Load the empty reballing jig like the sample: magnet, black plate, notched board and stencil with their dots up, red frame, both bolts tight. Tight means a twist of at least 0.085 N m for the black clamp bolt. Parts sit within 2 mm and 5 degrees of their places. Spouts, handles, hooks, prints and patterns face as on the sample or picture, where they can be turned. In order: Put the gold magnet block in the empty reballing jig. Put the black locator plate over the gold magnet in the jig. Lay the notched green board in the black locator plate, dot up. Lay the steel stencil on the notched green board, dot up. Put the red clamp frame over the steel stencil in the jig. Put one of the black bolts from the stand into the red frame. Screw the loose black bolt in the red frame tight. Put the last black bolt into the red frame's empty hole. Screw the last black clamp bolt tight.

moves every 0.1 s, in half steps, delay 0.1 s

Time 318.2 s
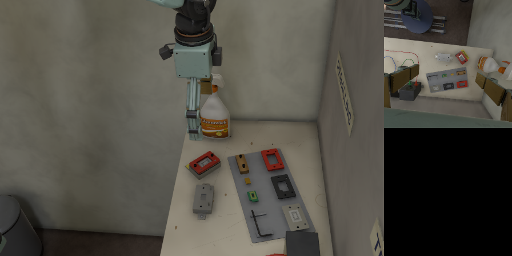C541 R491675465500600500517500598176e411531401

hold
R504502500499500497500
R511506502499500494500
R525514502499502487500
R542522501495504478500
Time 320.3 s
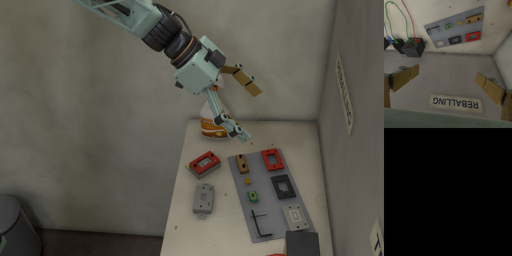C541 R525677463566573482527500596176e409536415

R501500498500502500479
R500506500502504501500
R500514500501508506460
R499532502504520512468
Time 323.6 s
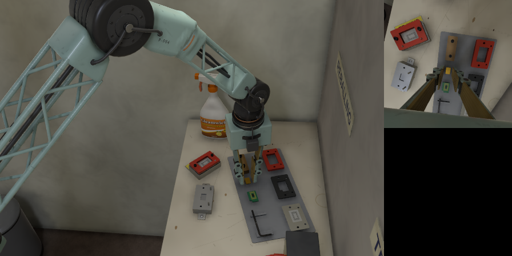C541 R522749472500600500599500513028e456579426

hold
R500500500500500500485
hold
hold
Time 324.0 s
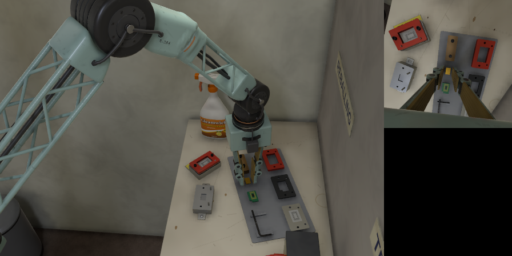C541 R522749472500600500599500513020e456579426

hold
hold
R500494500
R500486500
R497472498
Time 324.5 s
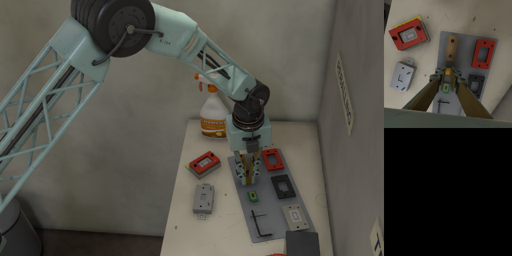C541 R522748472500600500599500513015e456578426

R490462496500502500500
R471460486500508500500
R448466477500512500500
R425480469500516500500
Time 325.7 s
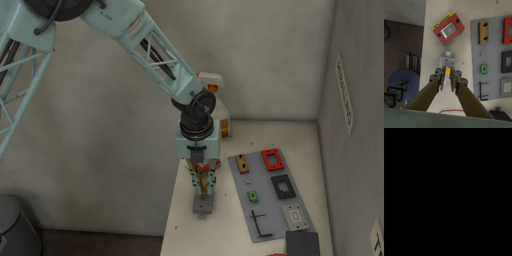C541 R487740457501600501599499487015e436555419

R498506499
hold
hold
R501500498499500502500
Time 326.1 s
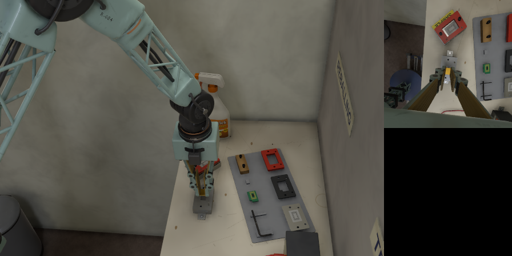C541 R486741457500600500599500486015e437556419

hold
R500502500
hold
hold
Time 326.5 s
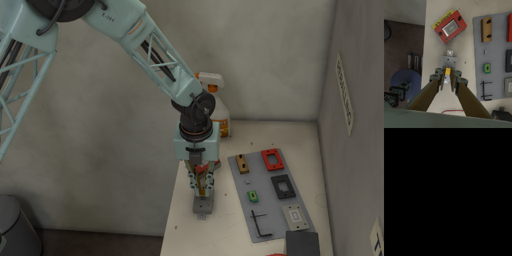C541 R486741457500600500599500486015e437556419

R500502500
R499506502
R499510502
R500514500
R500516500
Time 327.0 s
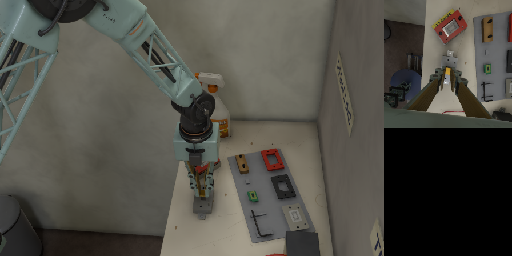C541 R486743457500600500599500486015e438557420

R500516500
R500512500
R500508500
R500506500
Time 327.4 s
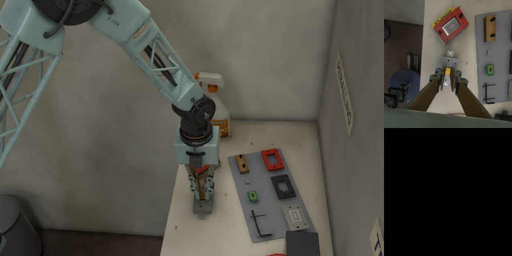C541 R486746457500600500599500486015e440559421

R500504500
hold
hold
hold
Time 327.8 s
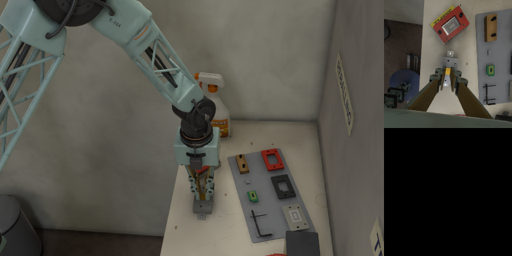C541 R486746457500600500599500486015e440559421

R498500499500500500507
hold
R500500500
hold
R500498500
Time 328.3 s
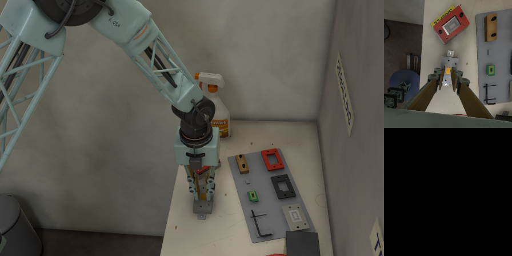C541 R486746457500600500599500486022e440559421

R500492500
R502482501
R506468502
R522466502500496500511
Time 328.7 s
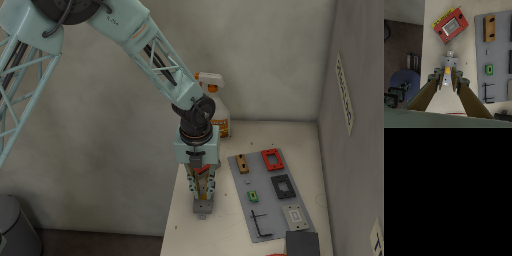C541 R487743457500600500599500486022e438557420

R547476504500492500500
R573490508500490500525
R594498512500490500500
R606500512500488500529
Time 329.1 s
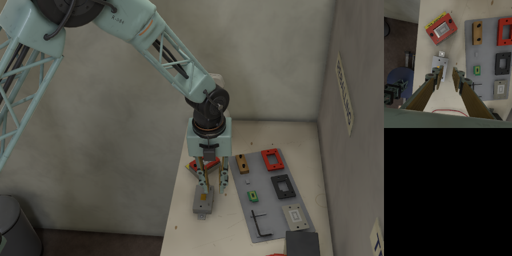C541 R500739458500600500600500492047e443560418

R610502513501486498500
R608502512501486498507
R607500511502488497500
R608502512500488496500
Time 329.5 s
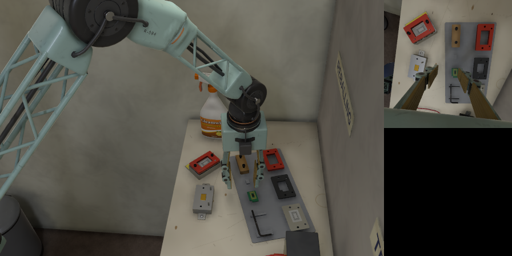C541 R523739461498600500600502502068e455570417

R608502512500488496500
R603502513502488494500
R592506511503488495500
R567510509502490494500
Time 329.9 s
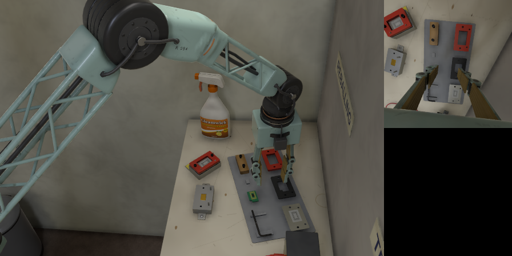C541 R544739464498600500599502511068e465582417

R542522505
R517526503500498496500
R504518500
R500512500
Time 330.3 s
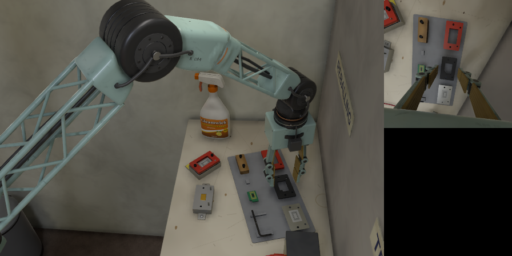C541 R550743464499600500599501514068e468588418

hold
hold
hold
R500504500
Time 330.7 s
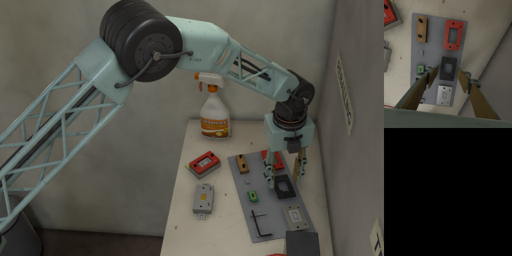C541 R550744464500600500599500514068e468587418

R500508500
R500514500
R500518500
R500520500
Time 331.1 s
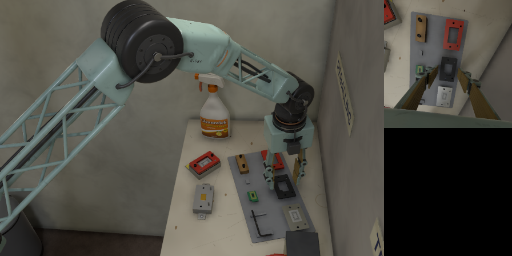C541 R550746464500600500599500514068e469589419

R500516500
R500510500
hold
hold
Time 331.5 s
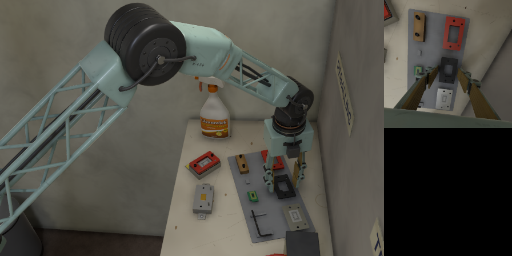C541 R549749464500600500599500514068e470590419

R502500501500500500484
hold
hold
hold
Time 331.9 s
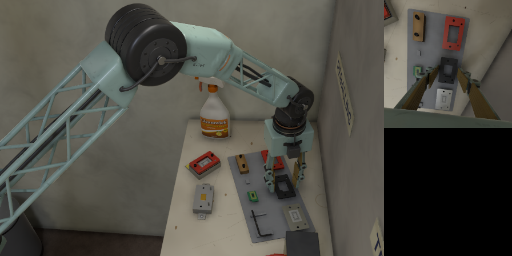C541 R550749464500600500599500514055e470591419

hold
hold
R500498500
R500494500
R498486499
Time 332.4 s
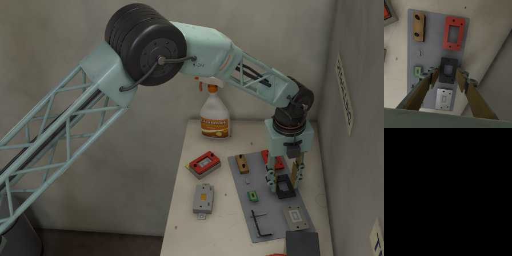C541 R550749464500600500599500514055e470590419

R496472500
R488460500500502500500
R464458496500504500500
R440466493499508502500
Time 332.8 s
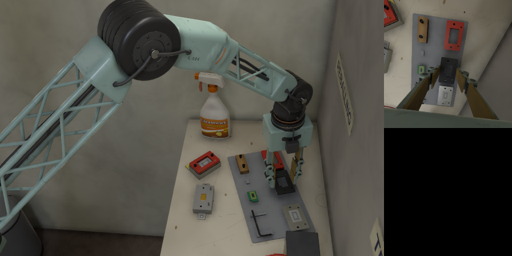C541 R546742464500600500599500512055e466584418

R417480490499512502500
R401492487499512502500
R393500487498512503500
R390498487500512504500
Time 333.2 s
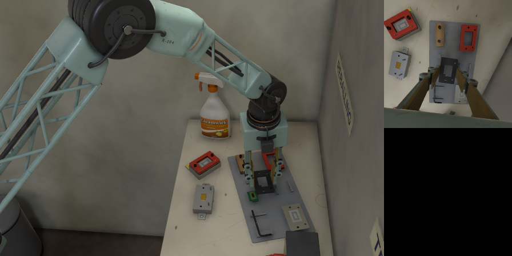C541 R527739461502600501600498504055e455571417

R392500488498514506500
R392500488498514506500
R392500488497512505500
R394500488498512503500
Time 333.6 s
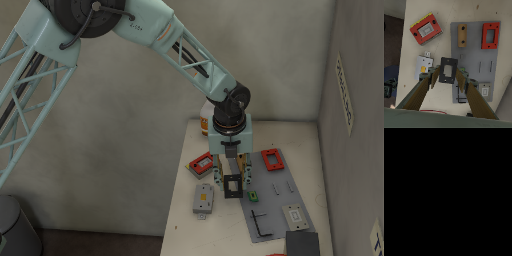C541 R501739458502600500600498493055e444561418

R405498490500512504500
R421500490500510504500
R448504493498506506500
R472508496500504504500
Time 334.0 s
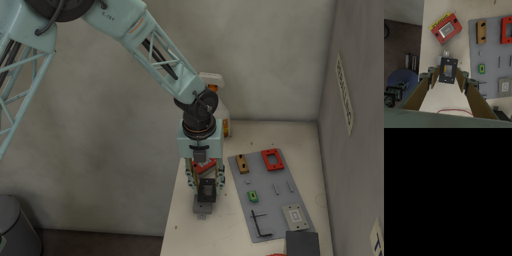C541 R487739457501600500599499487055e436555418

R493508500
R500506500
hold
hold
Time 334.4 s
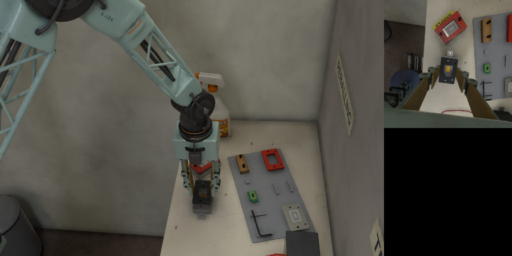C541 R486741457500600500599500486055e437556419

R500500500
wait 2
R500502500
R500506500
R500512500
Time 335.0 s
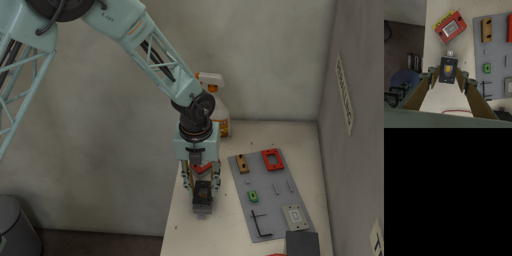C541 R486741457500600500599500486055e437556419

R499514502
R499516502
R500514500
R500512500
